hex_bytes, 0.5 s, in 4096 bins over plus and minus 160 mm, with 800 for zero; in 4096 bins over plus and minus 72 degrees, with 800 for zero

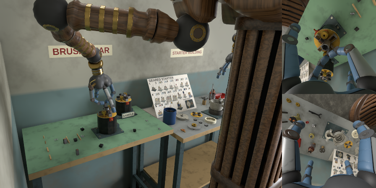R 702 313 1468, 0 100 0, -99 0 -16, 195, tips 0 -110 179, 109 0 179, 0 109 179, -109 0 179. L -196 405 1059, 16 98 9, -83 19 -53, 5, tips 0 12 163, 121 0 174, 0 -13 164, -132 0 169. Base. Camera 1373, 1 31 95, 100 -3 0

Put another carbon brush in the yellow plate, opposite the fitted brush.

7FA7FF8048008008000008008008008008008008008008008008008008058328D180080E7EFFFD800800800800800800800800800800800800800800800
